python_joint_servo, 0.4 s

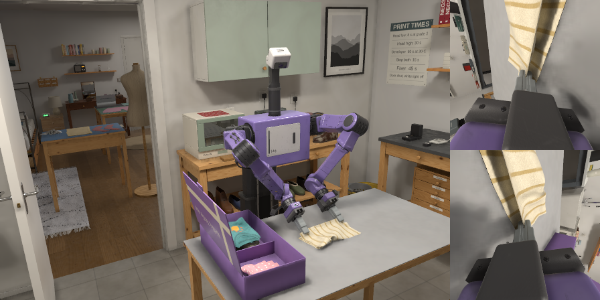R joints 96 21 37 126 -141 -94 77, 437 -103 25, 79 3 -61, 61 0 79, 2. L joints 105 1 31 124 -123 -95 91, 428 101 24, 79 8 -61, -61 0 -79, 2. Torso joints 812. Base. Camera 1524 -966 786, -87 40 -27, 43 90 -5
right.servo_j([1.675, 0.359, 0.640, 2.196, -2.459, -1.642, 1.338])
right.gripper.move(0.002)
left.servo_j([1.825, 0.020, 0.536, 2.170, -2.154, -1.654, 1.593])
left.gripper.move(0.002)
torso.move(0.812)
base.move(0.000, 0.000, 0.000)

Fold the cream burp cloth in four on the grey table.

right.servo_j([1.660, 0.360, 0.638, 2.210, -2.472, -1.723, 1.380])
right.gripper.move(0.022)
left.servo_j([1.814, 0.002, 0.532, 2.179, -2.133, -1.746, 1.658])
left.gripper.move(0.022)
